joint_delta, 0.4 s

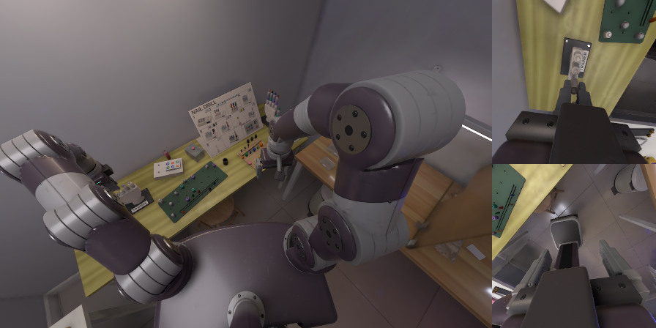R joints -9 -2 17 128 0 36 9, 316 -149 1115, 0 0 -100, 0 -100 0, 94. L joints 42 49 13 77 0 42 -101, 420 508 979, -1 -1 -100, -86 -51 1, 15. Torso joints 811. Base. Camera 11 -8 1674, 54 -8 -84, -14 -99 0

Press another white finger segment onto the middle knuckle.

R500500500500500499500500 L500527513489501464500485 B500500500
